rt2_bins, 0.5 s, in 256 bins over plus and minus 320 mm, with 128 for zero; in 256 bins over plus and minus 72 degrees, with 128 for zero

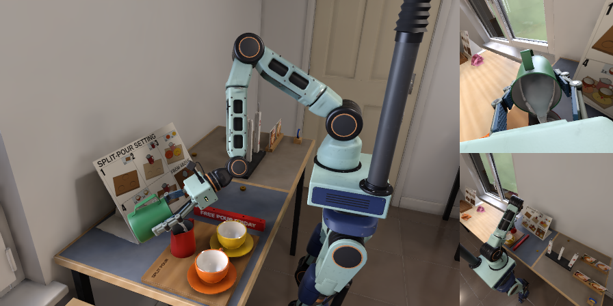R 505 357 155, 68 61 -41, 68 -73 4, 87. Base. Camera 52 1048 734, 29 -86 -42, -95 -32 1

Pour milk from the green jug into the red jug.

0 127 128 129 132 124 128 126 128 128 128
